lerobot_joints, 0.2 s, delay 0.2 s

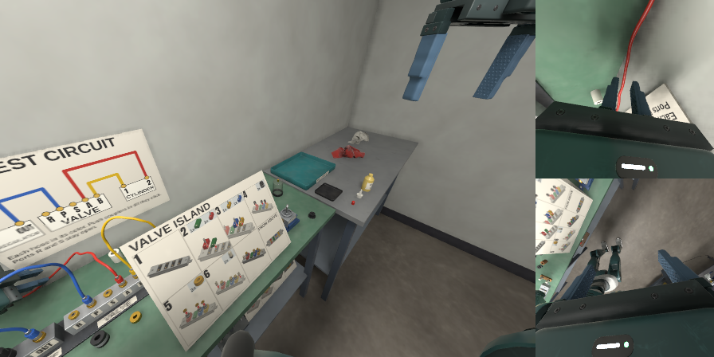R joints -10 139 39 86 -41 108 -154, 366 -311 1400, 0 0 -100, 0 -100 0, 110. L joints -5 47 25 80 -114 57 99, 461 595 928, 69 -2 -72, 57 63 53, 22. Torso joints 490. Base. Camera 117 -12 1437, 83 -11 -55, -13 -99 0
{"right_j1.pos": -10.5, "right_j2.pos": 138.9, "right_j3.pos": 38.6, "right_j4.pos": 85.8, "right_j5.pos": -40.7, "right_j6.pos": 108.3, "right_j7.pos": -153.7, "right_grip.pos": 100, "left_j1.pos": -5.2, "left_j2.pos": 47.4, "left_j3.pos": 25.0, "left_j4.pos": 80.0, "left_j5.pos": -113.8, "left_j6.pos": 57.3, "left_j7.pos": 98.9, "left_grip.pos": 20, "t1.pos": 489.5, "forward.pos": 0.0, "left.pos": 0.0, "turn_left.pos": 0.0}

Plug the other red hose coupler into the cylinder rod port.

{"right_j1.pos": -10.5, "right_j2.pos": 138.9, "right_j3.pos": 38.6, "right_j4.pos": 85.8, "right_j5.pos": -40.7, "right_j6.pos": 108.3, "right_j7.pos": -153.7, "right_grip.pos": 100, "left_j1.pos": 1.0, "left_j2.pos": 45.8, "left_j3.pos": 20.9, "left_j4.pos": 71.9, "left_j5.pos": -110.7, "left_j6.pos": 54.9, "left_j7.pos": 91.6, "left_grip.pos": 20, "t1.pos": 489.6, "forward.pos": 0.0, "left.pos": 0.0, "turn_left.pos": 0.0}
